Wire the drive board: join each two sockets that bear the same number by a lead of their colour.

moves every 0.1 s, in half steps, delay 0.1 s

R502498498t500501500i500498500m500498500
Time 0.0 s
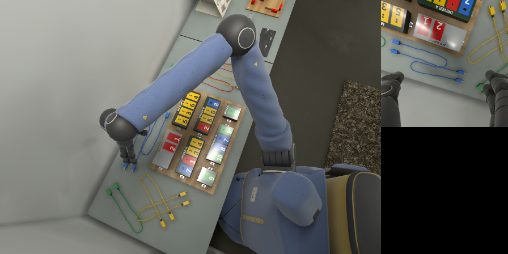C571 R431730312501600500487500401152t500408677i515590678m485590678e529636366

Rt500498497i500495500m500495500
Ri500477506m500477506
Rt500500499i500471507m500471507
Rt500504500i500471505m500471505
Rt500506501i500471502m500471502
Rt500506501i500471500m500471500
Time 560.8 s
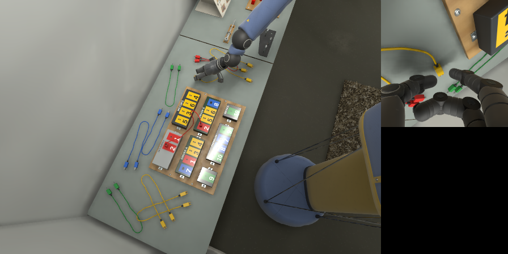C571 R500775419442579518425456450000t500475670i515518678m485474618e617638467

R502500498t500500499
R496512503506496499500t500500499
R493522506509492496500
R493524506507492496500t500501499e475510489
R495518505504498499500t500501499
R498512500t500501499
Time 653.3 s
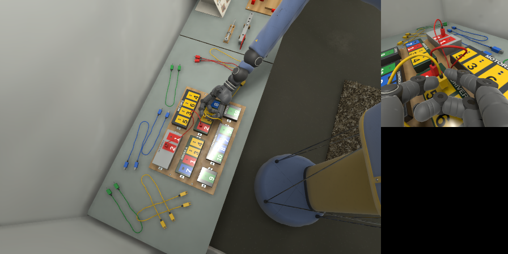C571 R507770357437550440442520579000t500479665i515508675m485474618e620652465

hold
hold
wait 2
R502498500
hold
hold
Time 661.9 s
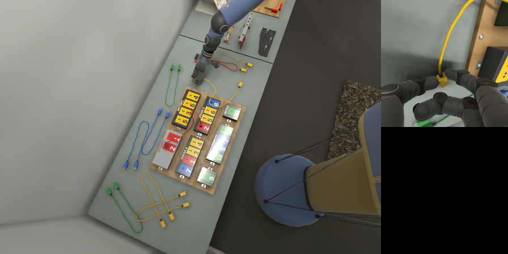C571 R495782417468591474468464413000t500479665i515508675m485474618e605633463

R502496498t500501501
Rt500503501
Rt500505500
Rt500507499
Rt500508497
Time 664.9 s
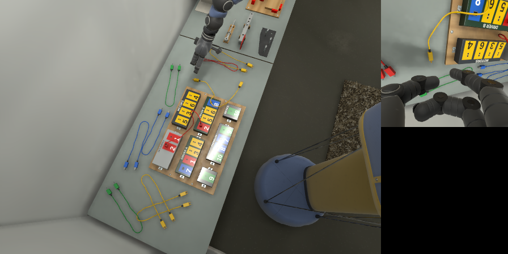C571 R495750417468591475468464412000t500479667i515519678m485474618e615620469

hold
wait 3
R503496495
hold
hold
hold
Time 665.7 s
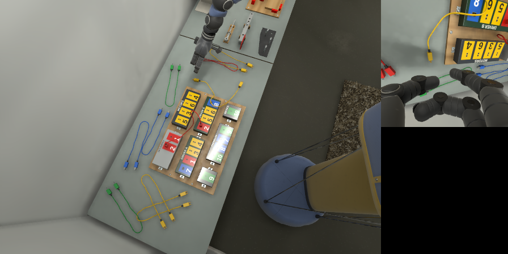C571 R495750417468591475468464412000t500479667i515519678m485474618e616620469

R502496498t500497503i500503502m500501507
Rt500481511i500520506m500516535
Rt500461514i500546506m500557561
Rt500441508i500557501m500597555
Rt500450502i500553495m500595530
Rt500467497i500533493m500570502
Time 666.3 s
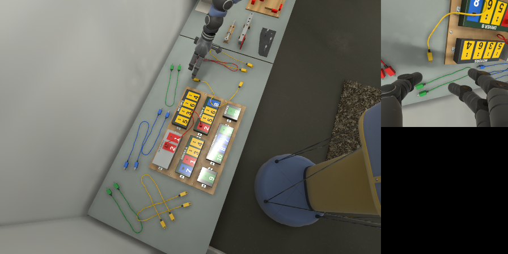C571 R495750417468591475468464412097t500433681i515566684m485538683e616620469

Rt500484496i500517495m500536493
Rm500516495
hold
Rt500507499i500492499m500493499
Rt500512500i500488500m500488500
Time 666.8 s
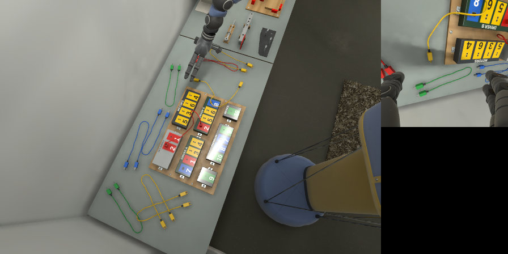C571 R495750417468591475468464412152t500409677i515590678m485590678e616620469

Ri500489500m500488500
Rt500510500i500489500m500489500
Rt500507500i500489500m500489500
Rt500506500i500489500m500489500
Rt500505500i500489500m500489500
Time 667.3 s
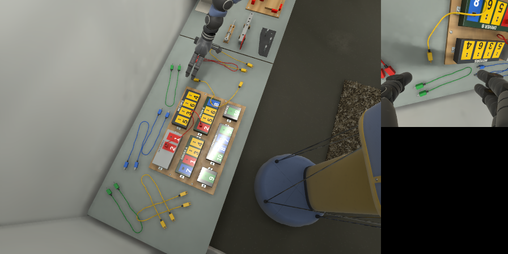C571 R495750417468591475468464412123t500425677i515571678m485571678e616620469

Rt500506500i500489500m500489500
Rt500507500i500489500m500489500
Rt500508499i500489500m500489500
Rt500508499i500488500m500489500
Rt500509499i500488498m500488497
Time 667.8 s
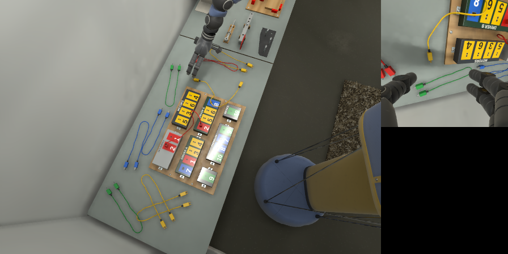C571 R495750417468591475468464412097t500435677i515555678m485555678e616620469

Rt500509500i500488493m500488492
Rt500510500i500488487m500488487
Rt500509500i500488484m500488485
Rt500511495i500496493m500496493
Rt500512489i500497494m500497494
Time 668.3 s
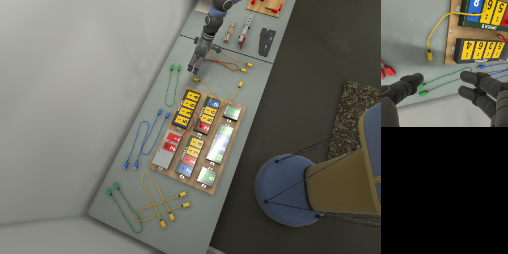C571 R495750417468591475468464412064t500449676i515535664m485535664e616620469

Rt500512485i500498497m500498497
Rt500511490i500500499m500500499
Rt500505501i500497498m500497498
Rt500499500i500499499m500500499
Rt500500496i500499499m500499499
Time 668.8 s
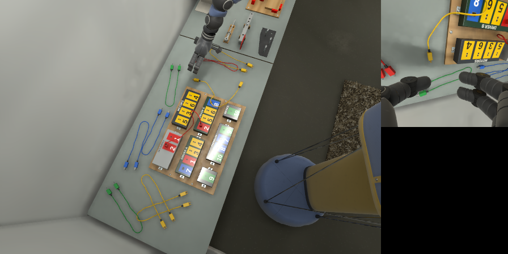C571 R495750417468591475468464412046t500464665i515533661m485533660e616620469

Rt500501496i500499500m500499500
Rt500503498i500497499m500497499
Rt500501499i500501500m500500501
Rt500501498i500501500m500501500
hold
Rm500501500
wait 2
Rt500506499i500495500m500495500
Rt500506500
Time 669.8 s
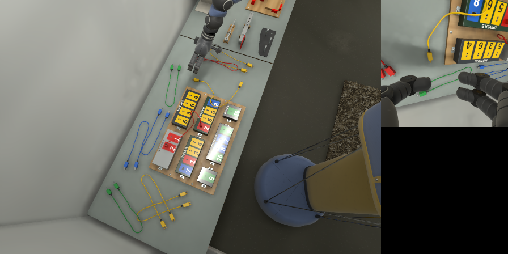C571 R495750417468591475468464412044t500466659i515533660m485533660e616620469

Rt500506500
Ri500495500m500495500
Rt500503500i500495500m500495500
hold
Rt500503500
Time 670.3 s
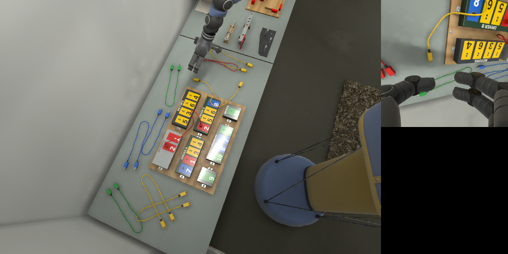C571 R495750417468591475468464412029t500473659i515525660m485525660e616620469

Rt500500499
Rt500501500
Rt500500499i500498500m500498500
Rt500504498i500496499m500496499
Rt500501500i500500501m500500501
hold
Ri500502501m500502501
Rm500501500
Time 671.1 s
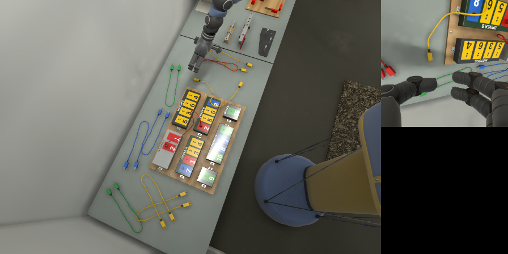C571 R495750417468591475468464412025t500476658i515523660m485523660e616620469

Rt500504501i500495500m500495500
Rt500505500
Rt500505500i500495500m500495500
Rt500500499i500499499m500499499
Rt500502498i500498498m500498498
Rt500499500i500499500m500499500
Rt500502499i500497499m500497499
Rt500504499i500495499m500495499
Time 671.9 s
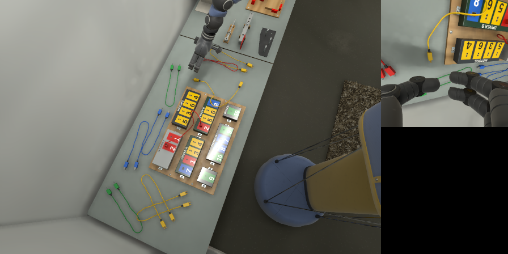C571 R495750417468591475468464412014t500480658i515517659m485517659e616620469

Rt500501500i500499500m500499500
Rt500503499i500498499m500498499
Rt500499501i500503501m500503501
Rt500499501
hold
R505516497506498509500t500491501i500509501m500509501
R511550494513496522500
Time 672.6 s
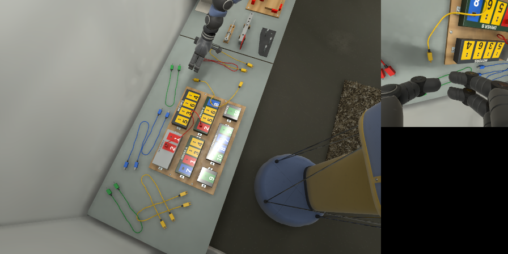C571 R495750417468591475468464412012t500482658i515517659m485517659e616620469

R517580492521496534500
R517588492527496543500
R515584495524496540500e510546498
R514576497516498527500e490540492
R508560498509500514500
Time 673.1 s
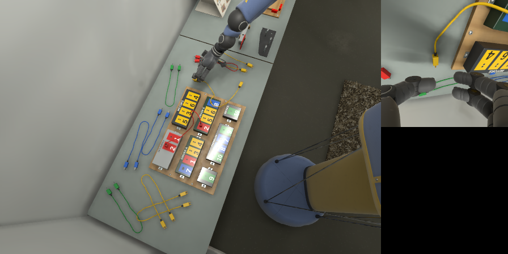C571 R497769416445583487480473406029t500474658i515525660m485525660e620629470

R505548497
R504528497
R502510500
hold
hold
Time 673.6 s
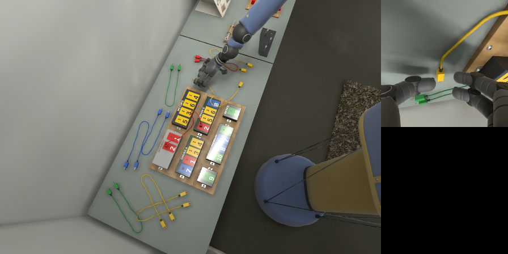C571 R498779416440580490482475405029t500473659i515525660m485525660e617634468

hold
R498506498506502501500t500503500i500499500m500499500
R496514499512504500500t500505499i500497499m500497499
R495514497t500503499i500499499m500499499
R495508497506502499500t500504499i500497499m500497499
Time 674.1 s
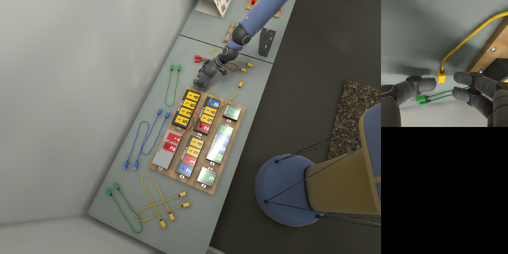C571 R497781416440580494481479404026t500476658i515524660m485524660e615635467

R500502500502500500500t500505498i500495498m500495498
Rt500506497i500495498m500495498
Rt500497501i500501501m500501501
hold
hold
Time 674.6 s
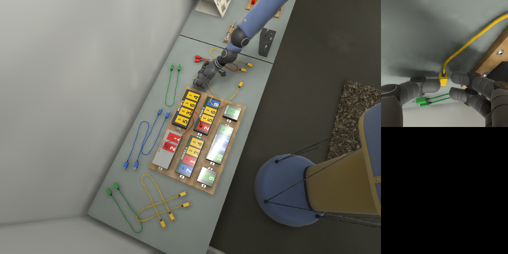C571 R497783416440580496480481404015t500482656i515519658m485519658e613636466

R502500498
R502502498
hold
R502498498
hold
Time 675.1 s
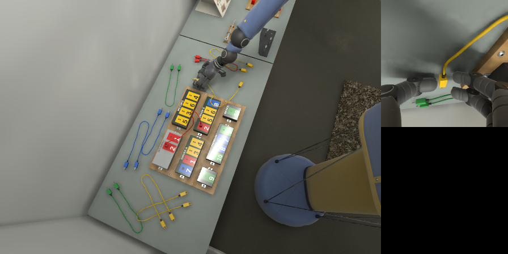C571 R497784416440580496480481404024t500476658i515522660m485522660e613636466

hold
R502498498
R502500498
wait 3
R502498498
R502500498
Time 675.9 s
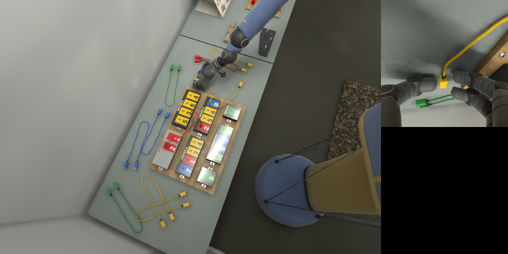C571 R497784416440580496480481404024t500476658i515522660m485522660e613636466

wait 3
R502498498
R502500498
hold
R502500500
hold
hold
R502496498512500500500
R502494498520500500500
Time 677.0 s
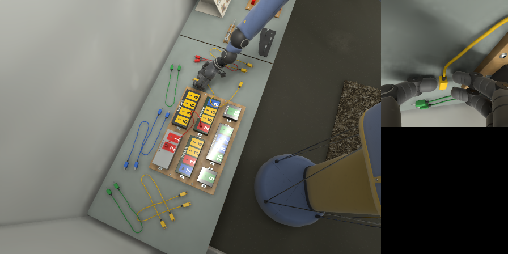C571 R497785416440580496480480404024t500476658i515523659m485522660e613637466

R502496498516500499500i500500501
R504500497
hold
hold
Ri500500502
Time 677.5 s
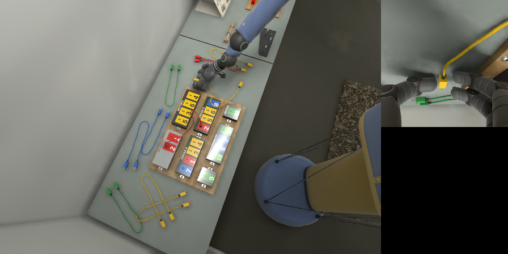C571 R497784416441580503480489403024t500476658i515522659m485522660e610637465

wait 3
R502504502
hold
Ri500501502
hold
Ri500501502
R504504501500500500500
R504504501488500502500
R504502501478500502500i500501502e513498505
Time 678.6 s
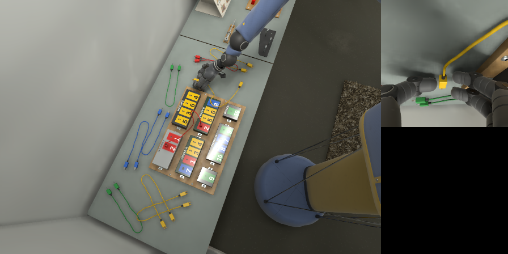C571 R496784416441581502480488403024t500476658i515522660m485522660e610637465

R504500501482500502500i500502502
R502498500i500502502
hold
hold
Rt500505500i500495500m500495500
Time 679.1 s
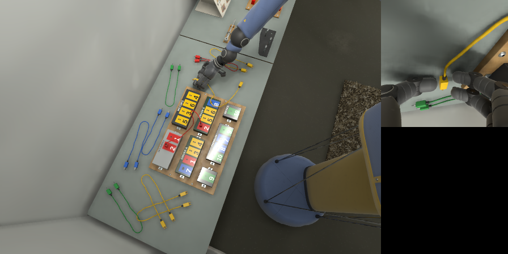C571 R497785416440580494480478404024t500476658i515523661m485522660e613636466

hold
Ri500494499m500495500
Rt500503500i500494499m500495500
Rt500503500i500494499m500495500
Ri500495500m500495500
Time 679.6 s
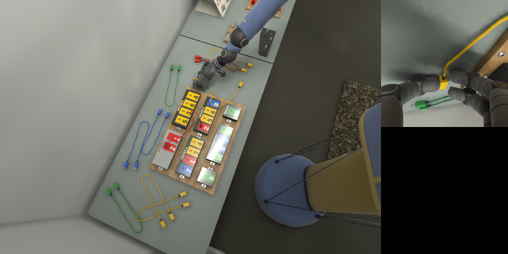C571 R497785416440580494480478404013t500481658i515518660m485516660e613636466

Rt500503500i500495500m500495500
Rt500503500i500495500m500495500
Rt500504500i500495500m500495500
Rt500499500i500498500m500495500
R502500500t500502498i500498499m500499499
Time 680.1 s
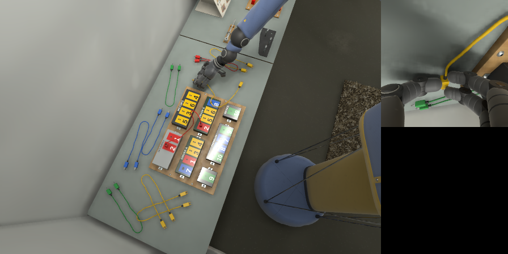C571 R497784416440580493480478405005t500484659i515514660m485509660e613636466

Rt500505496i500495497m500499498
Rt500507496i500494497m500497497
hold
Ri500492497m500497499
Rt500506497
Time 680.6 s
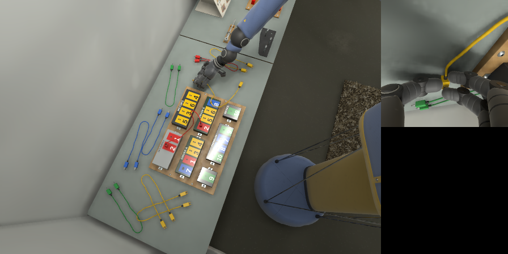C571 R497784416440580494480478405002t500485658i515515660m485506657e613636466

Rm500498500
Rt500507497
hold
Ri500491497m500495498
Ri500492497m500493495
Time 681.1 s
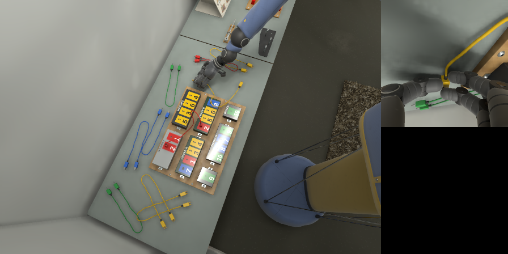C571 R497784416440580494480478404001t500486658i515515660m485504657e613636466

hold
Rm500494495
Rm500494495
Rm500494495
Rm500494495
Rm500494495
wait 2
R502496498
R502494498
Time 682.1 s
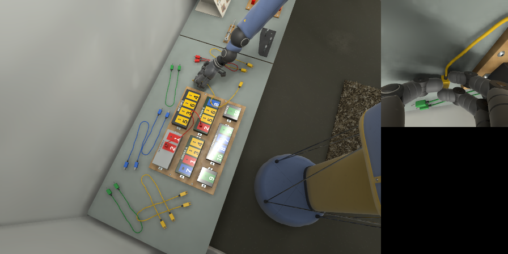C571 R497784416440580494480478404000t500486658i515515660m485499654e613636466

R502490498
R502484498m500494495
R502480498
R502480498
R502486498i500492497
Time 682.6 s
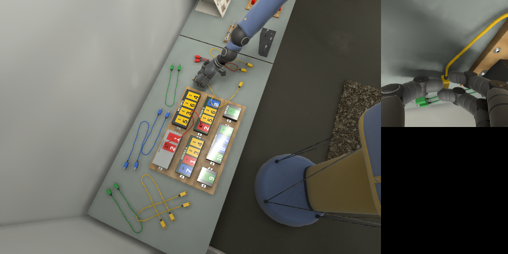C571 R497782416440580494480478404000t500486658i515515661m485499654e614635467

hold
hold
hold
hold
R505478497
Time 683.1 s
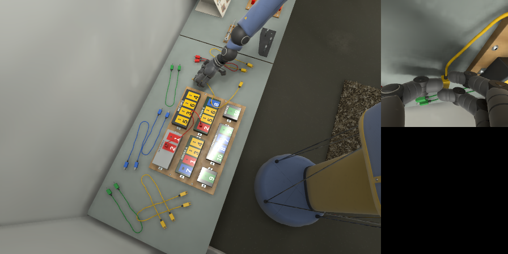C571 R497781416440580494480478404000t500486658i515515662m485499654e615635467

R509458496
R522440489
R537430482
R551426477
R560432472
